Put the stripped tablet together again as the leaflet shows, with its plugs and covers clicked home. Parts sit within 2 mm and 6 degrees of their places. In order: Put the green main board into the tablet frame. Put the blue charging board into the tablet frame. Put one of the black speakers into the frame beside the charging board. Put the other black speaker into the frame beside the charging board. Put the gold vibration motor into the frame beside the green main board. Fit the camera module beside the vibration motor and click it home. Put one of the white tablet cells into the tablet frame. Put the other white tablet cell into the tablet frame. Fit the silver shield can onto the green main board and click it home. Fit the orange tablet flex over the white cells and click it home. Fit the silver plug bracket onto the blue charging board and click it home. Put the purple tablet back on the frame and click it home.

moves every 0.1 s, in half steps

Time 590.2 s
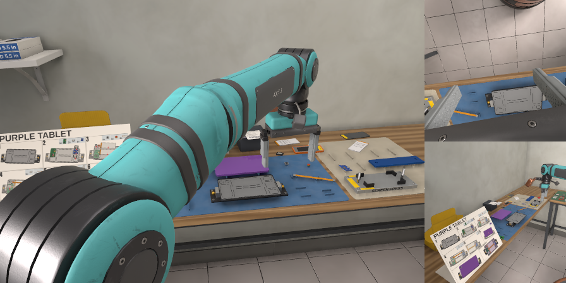C526 R543594410500600500401500485110

R498498498
R498498498 E510507
E534525
E569550
E602574
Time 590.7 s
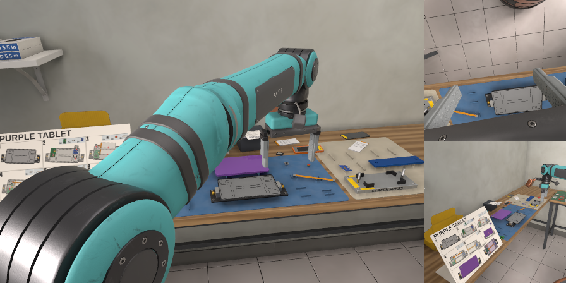C526 R543594410500600500401500485110

E624590
E629593
E615583
E584560
hold
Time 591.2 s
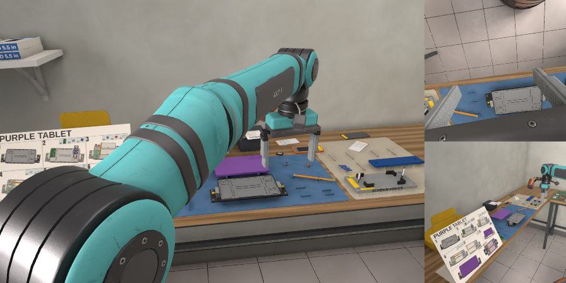C526 R543594410500600500401500485110

hold
hold
hold
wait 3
E494501
E477503
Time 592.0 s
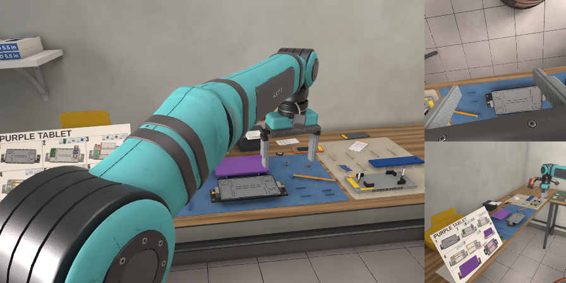C526 R543594410500600500401500485110

E449505
E416508
E385511
E358513
E340515
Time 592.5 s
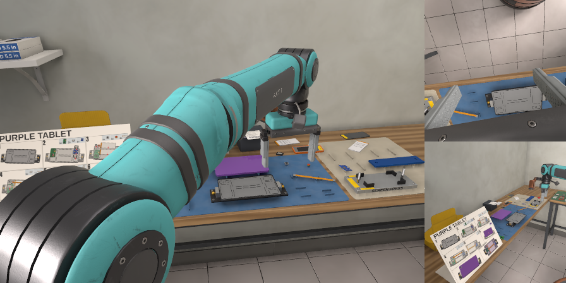C526 R543594410500600500401500485110

E329516
E327516
E335515
E351514
E374512
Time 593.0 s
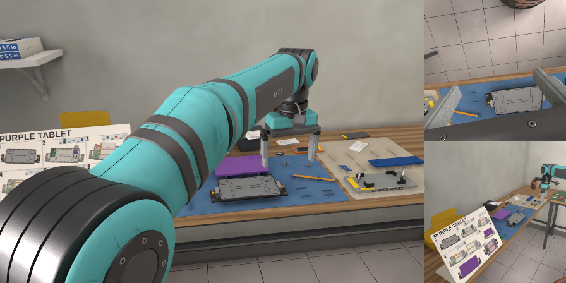C526 R543594410500600500401500485110

E405509
E439506
hold
hold
hold
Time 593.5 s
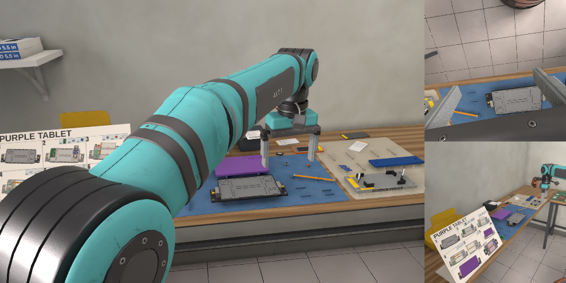C526 R543594410500600500401500485110

hold
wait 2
E501500
E514505
E541516
E576530
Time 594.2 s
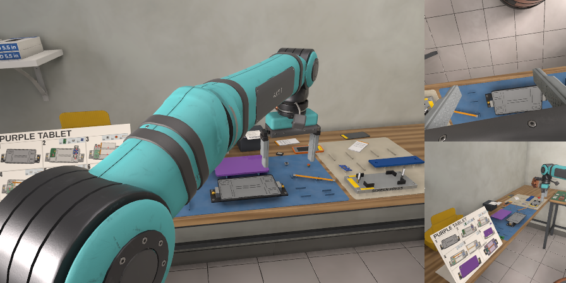C526 R543594410500600500401500485110

E608543
E627550
E627551
E608543
E573529
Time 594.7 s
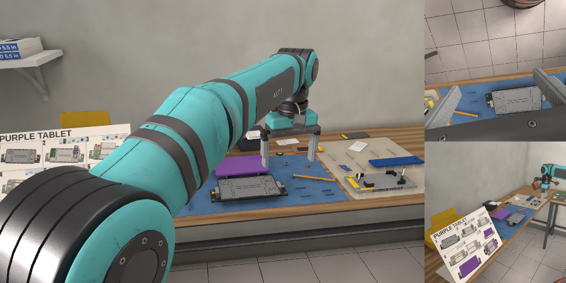C526 R543594410500600500401500485110

hold
hold
hold
hold
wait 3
B501498500
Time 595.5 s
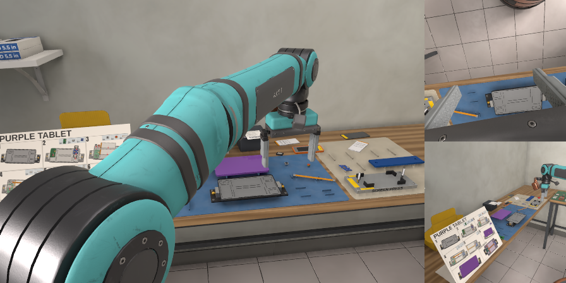C526 R543594410500600500401500485110

B503492500
B506485500
B509478500
B512471500
B514464500
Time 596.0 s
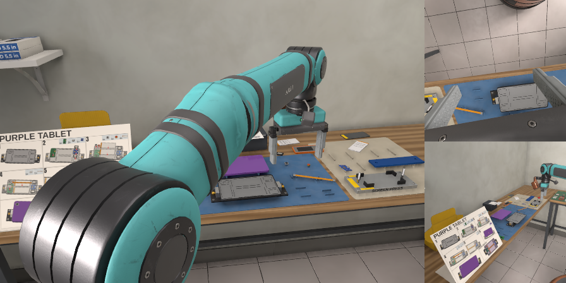C526 R549594414500600500401500485110

B517458500
B519453500
B521448500
B523442500
B525438499
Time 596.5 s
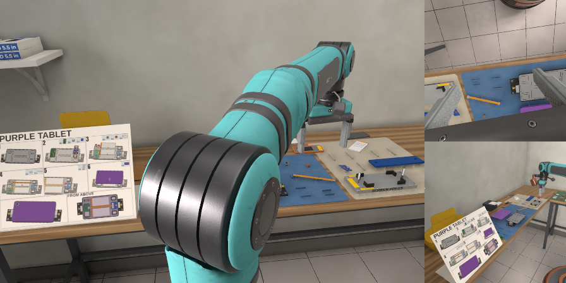C526 R573594428500600500401500485110

B527434499
B528432500
B528429500
B529427500
B529426500
